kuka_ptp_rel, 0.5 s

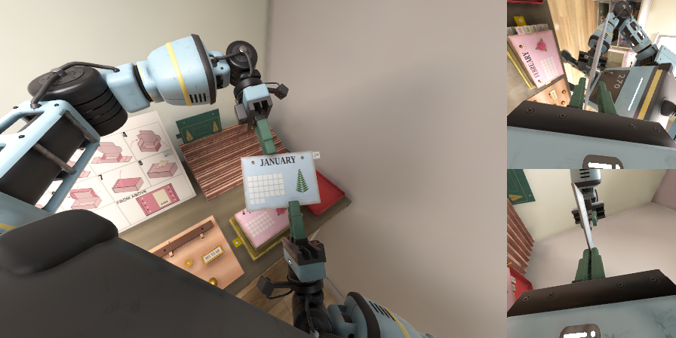R joints 68 27 -93 120 -91 -68 14, 404 21 198, 70 42 57, -50 -28 82, 3. L joints 126 35 -91 80 -31 93 -6, 476 104 271, -59 -57 -58, -51 -30 81, 22. Torso joints 373. Base. Head 22 47. Camera 200 30 514, 63 25 -73, 37 -93 0

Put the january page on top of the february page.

R: PTP_REL {A1 3.34, A2 6.22, A3 -2.03, A4 3.70, A5 11.10, A6 9.61, A7 0.35}
R: GRIP(0.0)
L: PTP_REL {A1 5.37, A2 3.95, A3 -1.93, A4 -6.61, A5 -11.51, A6 5.59, A7 -3.01}
SET_torso({t1 1.3})
